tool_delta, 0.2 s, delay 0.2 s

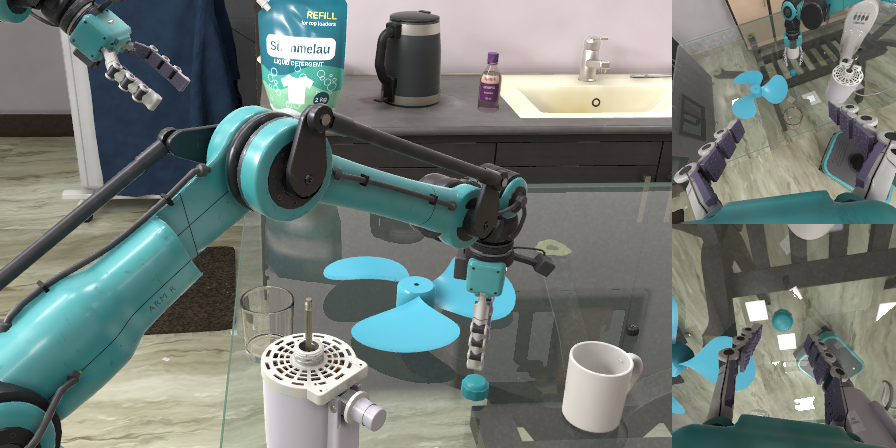R 227 675 1003, 0 100 2, -28 2 -96, 65. L -244 335 1158, 76 63 -15, -14 -6 -99, 116. Camera 769, 1 43 90, 100 -1 0

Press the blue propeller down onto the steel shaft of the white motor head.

R501494515498500489500 L500501500500500500500
